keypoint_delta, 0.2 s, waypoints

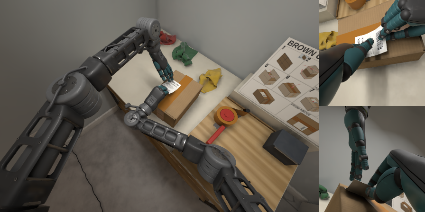R 27 531 378, 54 50 67, 42 -86 30, 0, tips 15 41 123, 17 51 125, 7 45 63, -10 43 56. L -33 510 469, -40 91 11, -88 -42 24, 28, tips 56 -104 75, 26 -141 100, 4 -153 102, -18 -144 98. Base. Head 10 62. Camera 1488, 0 88 47, 100 0 0

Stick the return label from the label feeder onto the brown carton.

R499500500499499500499499500t502510496i501491496m500500500r500499501 L503529497496499501504502499t499500500i501497496m500500500r500500499 B500500500
